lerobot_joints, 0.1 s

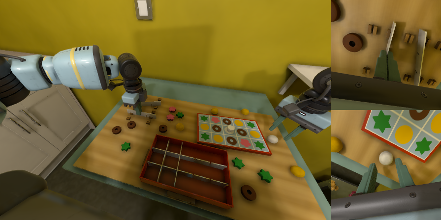R joints 132 49 -97 91 -84 90 -94, 566 -305 65, 0 0 -100, 71 71 0, 37. L joints 133 43 -103 95 97 -84 -38, 553 238 37, 0 0 -100, 100 1 0, 1. Torso joints 324. Base. Head 15 44. Camera 220 22 409, 70 19 -69, 27 -96 0
{"right_j1.pos": 131.6, "right_j2.pos": 49.2, "right_j3.pos": -97.0, "right_j4.pos": 90.6, "right_j5.pos": -84.0, "right_j6.pos": 89.9, "right_j7.pos": -94.1, "right_grip.pos": 33, "left_j1.pos": 132.7, "left_j2.pos": 43.0, "left_j3.pos": -102.8, "left_j4.pos": 95.4, "left_j5.pos": 96.7, "left_j6.pos": -83.5, "left_j7.pos": -38.3, "left_grip.pos": 1, "t1.pos": 324.1, "forward.pos": 0.0, "left.pos": 0.0, "turn_left.pos": 0.0, "pan.pos": 15.5, "tilt.pos": 43.7}

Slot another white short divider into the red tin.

{"right_j1.pos": 131.6, "right_j2.pos": 49.2, "right_j3.pos": -97.0, "right_j4.pos": 90.6, "right_j5.pos": -84.0, "right_j6.pos": 89.9, "right_j7.pos": -94.1, "right_grip.pos": 33, "left_j1.pos": 132.9, "left_j2.pos": 43.0, "left_j3.pos": -102.7, "left_j4.pos": 95.4, "left_j5.pos": 96.8, "left_j6.pos": -83.8, "left_j7.pos": -38.3, "left_grip.pos": 0, "t1.pos": 324.1, "forward.pos": 0.1, "left.pos": -0.2, "turn_left.pos": 0.0, "pan.pos": 15.5, "tilt.pos": 43.6}
